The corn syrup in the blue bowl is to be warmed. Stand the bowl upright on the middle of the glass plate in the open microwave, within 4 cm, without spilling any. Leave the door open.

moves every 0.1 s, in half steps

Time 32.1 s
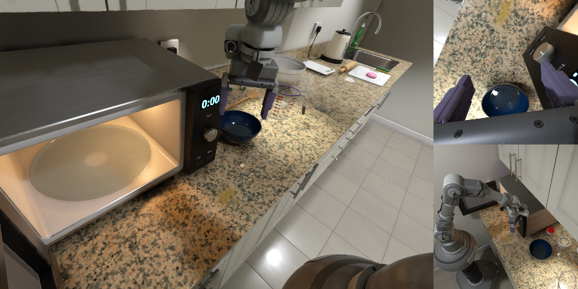C541 R525572364500600500400500500094e560465304

R500500500500500500489
R508502504504498500500
R519506515508494500478
R539514529516488501500
R556520548524482501489
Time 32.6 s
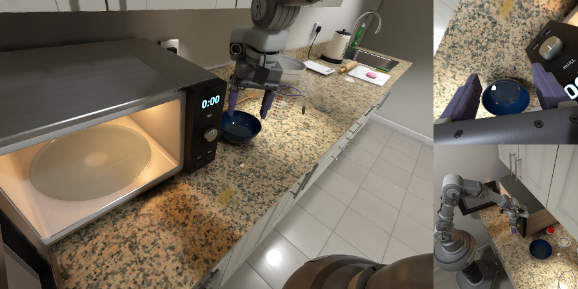C541 R529574367500600506400500495062e561465303

R574528563534474501500
R583530573542468502489
R581534577546462500500
R573534577546458498500
R555536572546456496500
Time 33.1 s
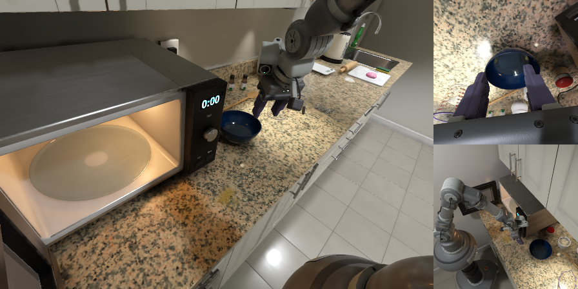C541 R546581384493593536405505469050e567465306

R542538564546454496500
R526538555546452498500
R512540544544452498500
R499540536544452498500
R487540528542450498500
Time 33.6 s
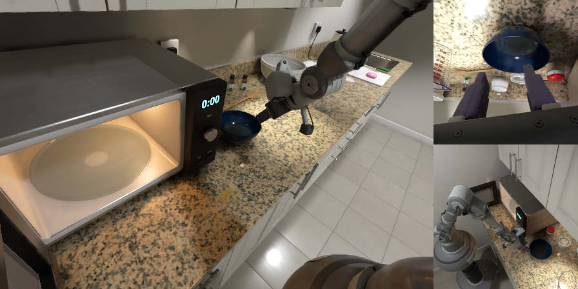C541 R550590395477577560422523442050e571471317

R477538519542450500500
R472538509542450502500
R464536499542452504500
R456534488542452506500
R455530480542456508500
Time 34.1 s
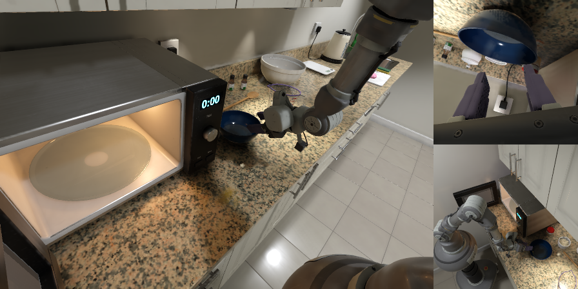C541 R542598395451555568447543427050e571483331

R457526472540460509500
R461518471534466509500
R469510473526472509500
R479504481518482507500
hold
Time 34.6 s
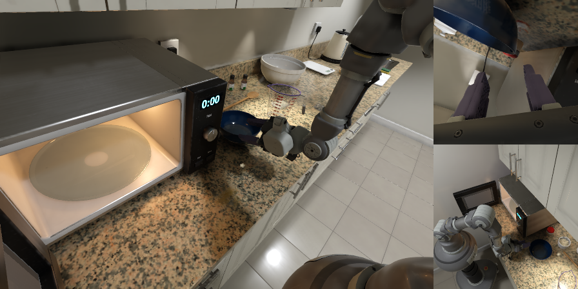C541 R535602390434537565460557428050e572496341

hold
R500500500
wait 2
R494504506
R485514513
R473526525
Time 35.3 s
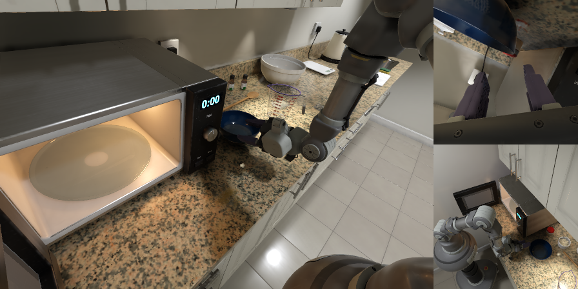C541 R534603391433536565460557428050e572497342

R465538535
R457544538
R454544540
R459540539
R465536535500500500500
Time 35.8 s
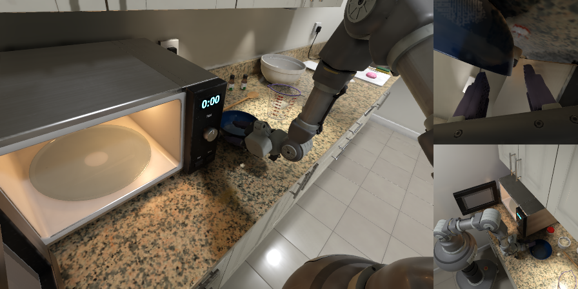C541 R525612399433536565461557428050e567507347

R473528527
R479520519
R488512512
hold
hold
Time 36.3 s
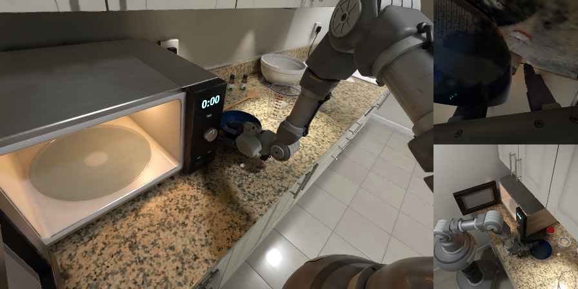C541 R521616404433536565461557428050e564512348

R500498498500500500460
R500498498500500500460
R500498500500500500460
R500500500500500500460
R500500500500500500475
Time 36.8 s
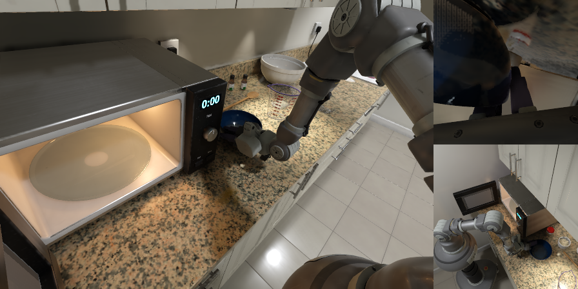C541 R521617403433537565460556427017e564512348

hold
hold
R500492500
R500484500
R500472500
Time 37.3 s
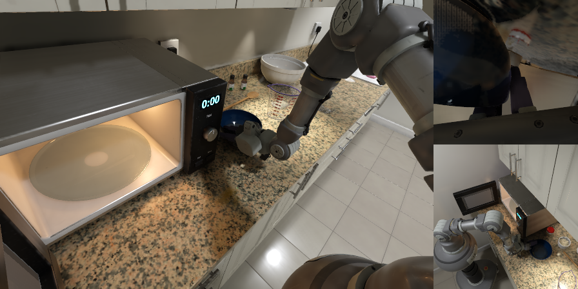C541 R521615404433537565460555427017e565512348

R500458500
R500450498
R500450500
R502462498
hold
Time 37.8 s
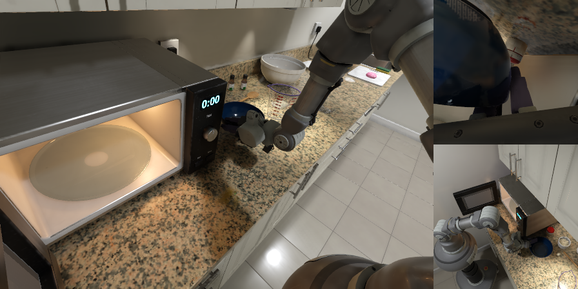C541 R521607403433537565460555427017e565504345

hold
hold
R504498492504504498500
R511498482502510500500
R519498469502518500500
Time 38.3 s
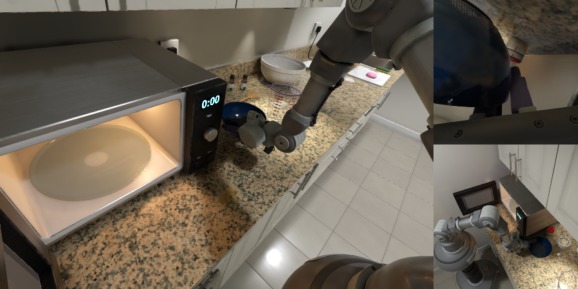C541 R522607402435537567457555429017e565503344

R526498457500526502500
R530498445500532502500
R532500437500538502500
R531500431500542500500
R529502429502544498500
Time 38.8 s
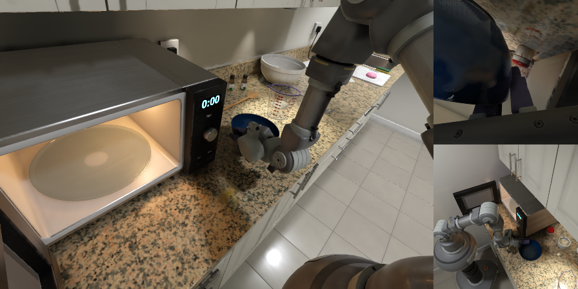C541 R529607389456537582438553443017e561501342

R521502425502544498500
R511502420502544498500
R493502410502544500500
R476502401504542498500
R456502392504532498500
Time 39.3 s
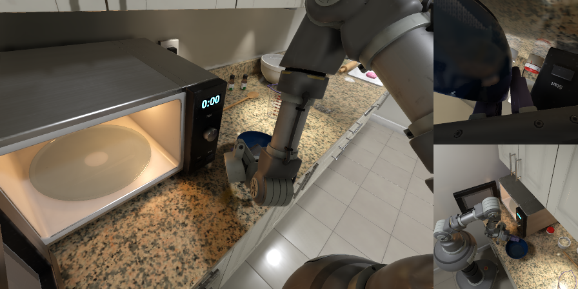C541 R529608370487537592422554467017e548505340

R440500390502522498500
R428496389
R420494391502500498500
R414492393502488498500
R412490395502482498500e410506431
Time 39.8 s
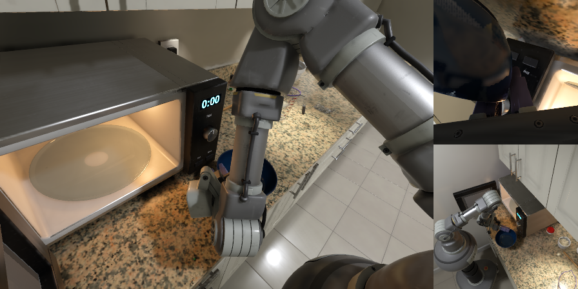C541 R512607346490537593421554470017e528511332

R408488395500474500500e417496423
R404484396502470498500e417484409
R399482402502464498500e429476405
R397482410502460498500e447472418
R395480426500456498500e472470439
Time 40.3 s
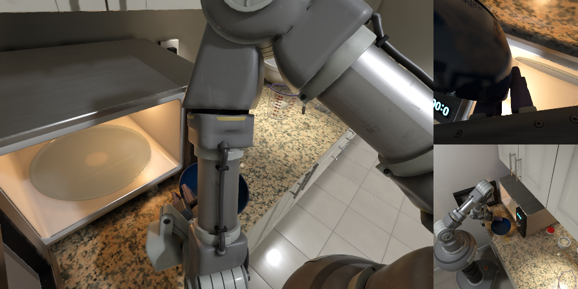C541 R491604324467536587431554452017e512508313

R394480444500454498500
R397480466500454498500
R401480480502456498500
R408482497502458496500
R414484507502458496500
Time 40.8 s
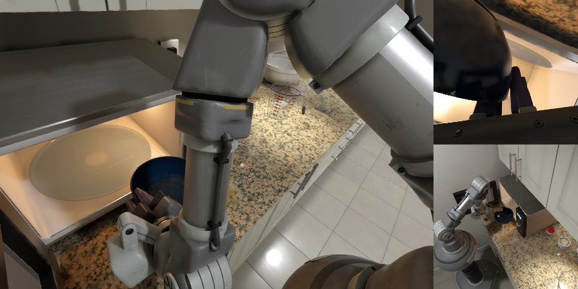C541 R470601318442537573449553432017e512502307

R419486517502460498500
R423488523502460498500
R425490527502462498500
R429492531502464498500
R433494534502464498500
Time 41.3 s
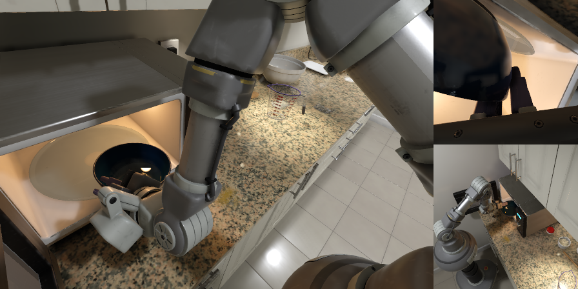C541 R452599322422537551472553420017e517498311

R437496538504466498500
R441496538504466498500e529508541
R445496538504468498500e527512541
R451494538502470498500e527514539
R455494538502474498500e519516531
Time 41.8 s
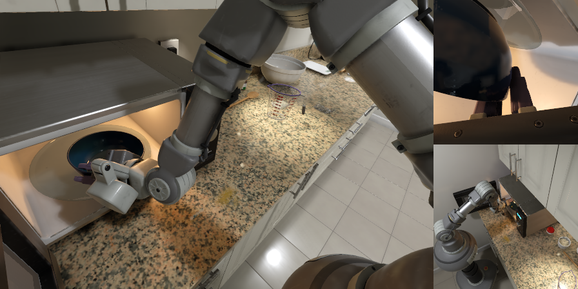C541 R437599330411537527497553415017e523500320

R459496535504476500500e517518529
R463496533504478500500e515522529
R467496531504480500500e513524528
R471498531504484500500e511524526
R477502527504486500500e507526522
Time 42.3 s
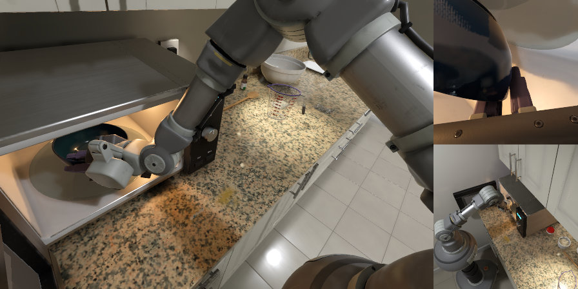C541 R428600336408537512511553416016e527505327

R481506521504490500500e505526520
R487508518504492500500e501524514
R491508514504494500500e500520512
R496510508e498518508
R498510504e496514504
